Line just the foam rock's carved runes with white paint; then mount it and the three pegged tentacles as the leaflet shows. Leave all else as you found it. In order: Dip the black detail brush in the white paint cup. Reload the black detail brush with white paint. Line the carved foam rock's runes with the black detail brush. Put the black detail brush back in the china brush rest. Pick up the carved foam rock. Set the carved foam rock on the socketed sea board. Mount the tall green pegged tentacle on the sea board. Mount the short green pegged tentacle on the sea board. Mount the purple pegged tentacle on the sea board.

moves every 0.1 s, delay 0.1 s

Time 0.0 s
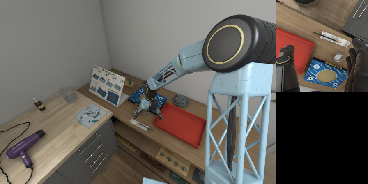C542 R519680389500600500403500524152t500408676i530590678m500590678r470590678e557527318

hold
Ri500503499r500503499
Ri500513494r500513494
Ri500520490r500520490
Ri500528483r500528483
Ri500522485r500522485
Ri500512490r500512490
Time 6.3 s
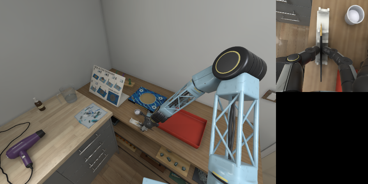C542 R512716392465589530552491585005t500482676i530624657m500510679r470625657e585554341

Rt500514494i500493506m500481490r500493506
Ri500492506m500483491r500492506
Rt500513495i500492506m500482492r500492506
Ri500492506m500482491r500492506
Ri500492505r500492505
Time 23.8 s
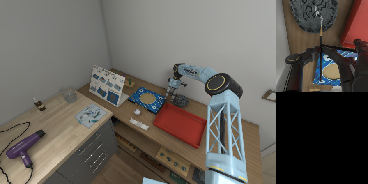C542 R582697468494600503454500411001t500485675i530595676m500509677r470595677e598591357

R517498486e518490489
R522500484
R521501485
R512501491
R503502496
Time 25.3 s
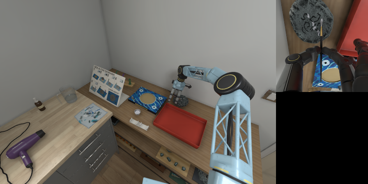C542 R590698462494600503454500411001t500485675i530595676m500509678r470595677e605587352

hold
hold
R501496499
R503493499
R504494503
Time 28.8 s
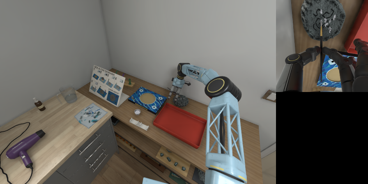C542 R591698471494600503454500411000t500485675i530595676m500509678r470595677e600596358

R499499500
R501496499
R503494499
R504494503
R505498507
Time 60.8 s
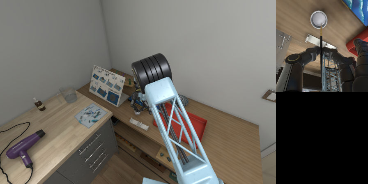C542 R501696414499597475600500495000t500485675i530595676m500509677r470595677e511559339

hold
hold
R500503502
R500507504
R500512504
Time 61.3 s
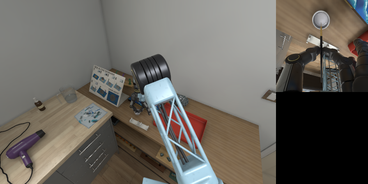C542 R500697414498597475600500495000t500485675i530595676m500509677r470595677e510559340

R500515503
R500516501
R500515500
R500513499
R500509500
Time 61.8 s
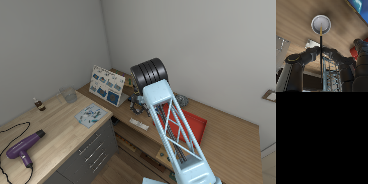C542 R500704416498597475600500495000t500485675i530595676m500509677r470595677e509564343

hold
R501501500
hold
hold
R500500500
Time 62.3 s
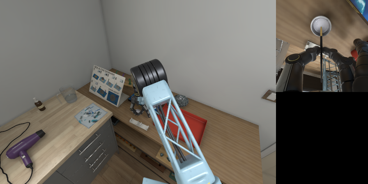C542 R500707416498597475600500495000t500485675i530595676m500509677r470595677e509566344

hold
hold
R500488500
R501477498
R505468491500501500500
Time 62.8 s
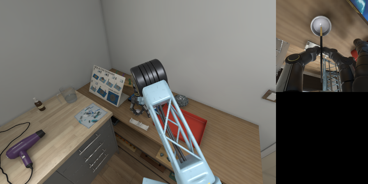C542 R500707415498597475600500495000t500485675i530595676m500509677r470595677e509565343

R512468482501502500500
R524476475502503500500e508467477
R537487471502504500500
R547495477502505499500
R553497486502505499500
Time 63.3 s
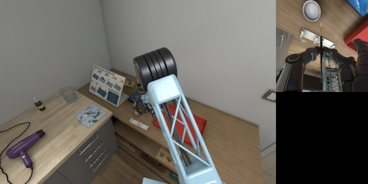C542 R507693408498597478600501491000t500485675i530595676m500509677r470595677e513550334

R556498495502505499500
R556500501502505500500
R555501508502505499500
R555501512502505499500
R554501515503505499500
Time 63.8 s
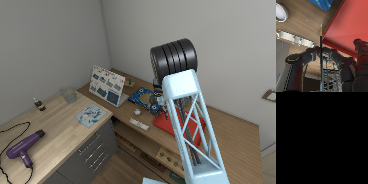C542 R537692404496598483598501481000t500485675i530595676m500509677r470595677e526544333

R553502518503505499500
R552502522503505499500
R550503525503505499500
R548503528503505499500
R546503531503505499500
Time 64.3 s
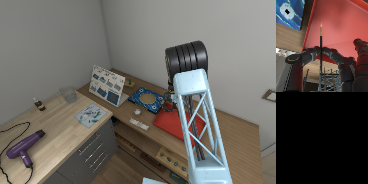C542 R564693414496599487596500473000t500485675i530595676m500509677r470595677e539548340

R543503535503505499500
R541504538503504499500
R537504541502503499500
R533503543502502499500
R524502538
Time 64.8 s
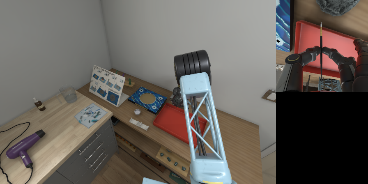C542 R584695430497600491594500466000t500485675i530595676m500509677r470595677e550561351

R516502528
R507501515
hold
hold
hold
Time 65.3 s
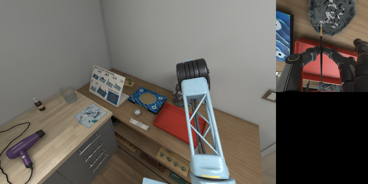C542 R594696444497600492594500465000t500485675i530595676m500509677r470595677e556571356

hold
R500502499
R499504499
R500504499
hold
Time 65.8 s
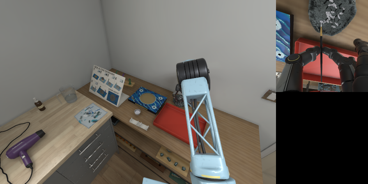C542 R593697444497600493594500465000t500485675i530595676m500509677r470595677e556570357

hold
hold
hold
hold
hold
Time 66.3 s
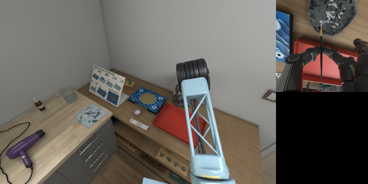C542 R594697444497600493594500465000t500485675i530595676m500509677r470595677e556571357

R499500498
hold
R498499497
hold
hold
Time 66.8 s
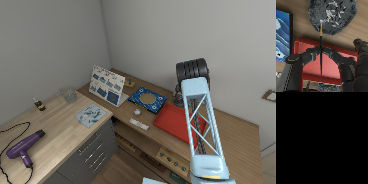C542 R593697443497600493594500465000t500485675i530595676m500509677r470595677e555570356

R501497501
R503495503
R510495506
R518498508
R524501510
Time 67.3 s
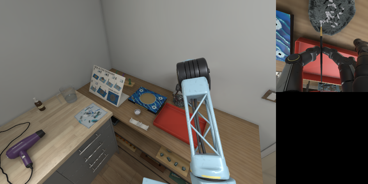C542 R595695444497600493594500465000t500485675i530595676m500509677r470595677e556570356

R525501510
R523501510
R522501509
R514501506
R506503501
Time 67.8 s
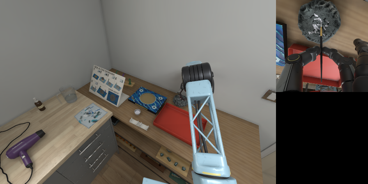C542 R605696449497600492594500465000t500485675i530595676m500509677r470595677e564577359

R499502499
R499503499
Rt500511496m500480490
R500501499
R500499498
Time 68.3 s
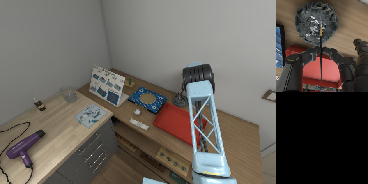C542 R608697449497600493594500465000t500485675i530595676m500509677r470595677e565578360

R500499496
R500499496
R500500496
R500500497
hold
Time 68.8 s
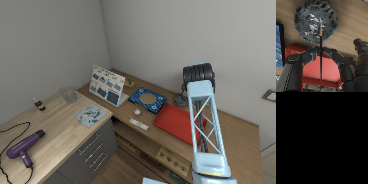C542 R608697448497600493594500465001t500485675i530595676m500509677r470595677e565577359

R501496501
R502494502
R506495499
R508500495
R507502495
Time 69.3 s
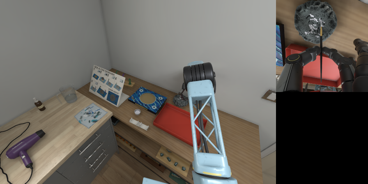C542 R609695448497600493594500465001t500485675i530595676m500509677r470595677e565576359

R502503498
R500503499
R500503499
hold
R500500499
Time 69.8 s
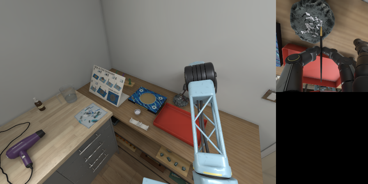C542 R610697446497600493594500465001t500485675i530595676m500509677r470595677e566576359

R498500498
R497500497
R497500497
R497500497
hold
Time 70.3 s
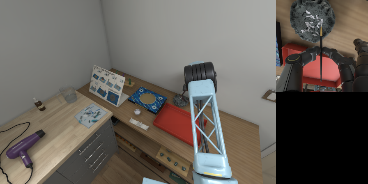C542 R610697445497600493594500465001t500485675i530595676m500509677r470595677e565575358

R499499499
R501496501
R501494502
R498495505
R493498507
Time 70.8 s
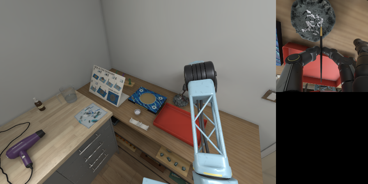C542 R609696445497600493594500465001t500485675i530595676m500509677r470595677e565574358

R491501509
R492502508
R496502505
hold
R500500500
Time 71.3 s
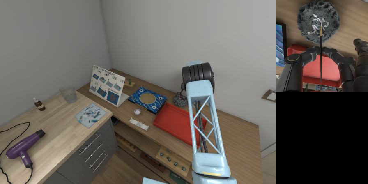C542 R606696449497600492594500465001t500485675i530595676m500509677r470595677e564577359

hold
R500500500
R500502499
R500504498
R499503498
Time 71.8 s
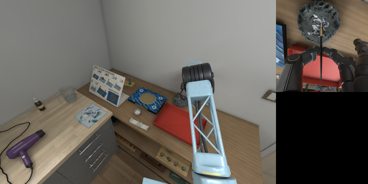C542 R606696449497600493594500465001t500485675i530595676m500509677r470595677e564577359

hold
R499500498
R498500497
R497500497
R497499497
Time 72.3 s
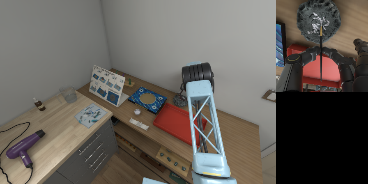C542 R605697448497600493594500465001t500485675i530595676m500509677r470595677e563576359

R498500496
R498500496
hold
R499499500
R500496502t500512495m500481491
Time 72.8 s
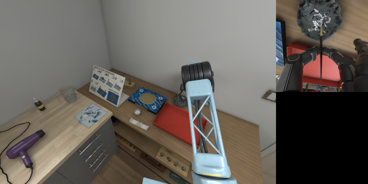C542 R604697446497600493594500465001t500485675i530595676m500509677r470595677e562575358

R500493503
R498495506
R495499508
R495503507
R497503503
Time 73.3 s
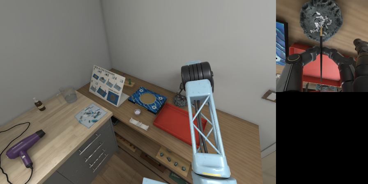C542 R603696449497600493594500465001t500485675i530595676m500509677r470595677e562576359

R499504498
R500504498
hold
R500501499
R500500497
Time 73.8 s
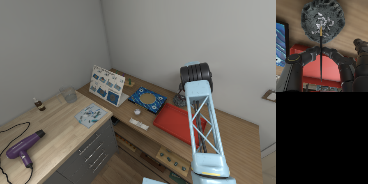C542 R602697449497600493594500465001t500485675i530595676m500509677r470595677e562577359

R499499496
R499499496
R499499496
R500500497
R500499499
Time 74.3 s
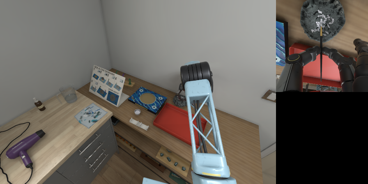C542 R602697447497600493594500465001t500485675i530595676m500509677r470595677e562575359

R500496501
R500493502
R499495497
R498499491
R498502492
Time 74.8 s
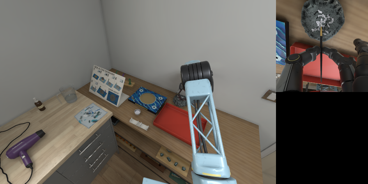C542 R602696447497600493594500465001t500485675i530595676m500509677r470595677e561574358

R499503496
R500504499
R500504499
hold
R500501499
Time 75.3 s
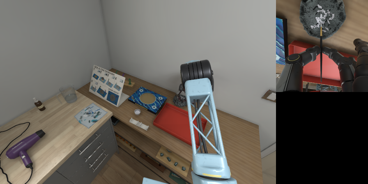C542 R601697445497600493594500465001t500485675i530595676m500509677r470595677e561572357

R500500497
R500499495
R501499494
R501500494
hold
